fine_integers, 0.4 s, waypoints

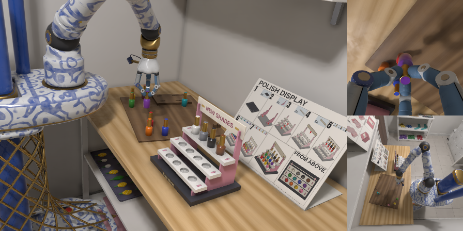R 360 -77 153, 1 1 -100, 100 -1 1, 10, tips 0 -12 145, 11 7 145, -11 7 145. Base. Camera -201 -1143 626, 50 76 -42, 86 -51 10
35978,-7690,15311,22288,22135,206,977,0,-1220,14532,1128,652,14526,-1145,700,14538,0,0,0

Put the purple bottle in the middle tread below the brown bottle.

34758,-17199,17620,22229,22099,294,1241,0,879,13231,-1422,-847,12577,1402,-847,12589,6,0,-1
